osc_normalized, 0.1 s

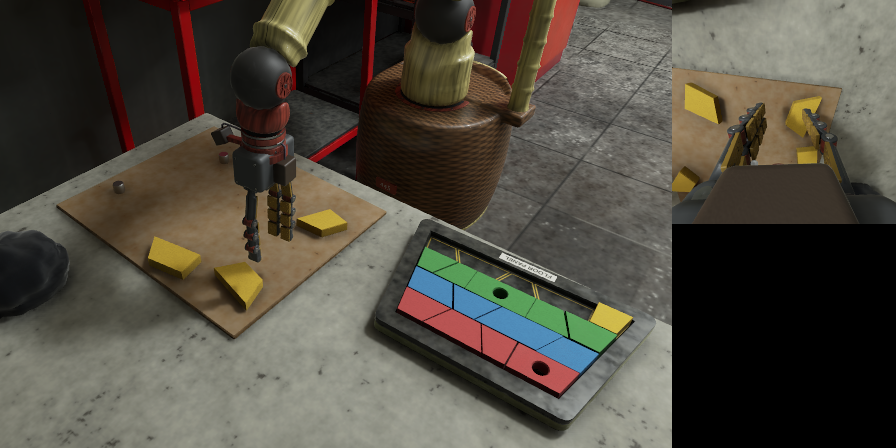R 674 87 101, 4 1 -100, 98 18 4, 60. Base. Camera 1138 609 709, -60 -49 -64, -65 76 2

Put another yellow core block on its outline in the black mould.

[0.076, -0.133, -0.005, 0.006, 0.004, 0.010, 0.10, 0.000, 0.000, 0.000]
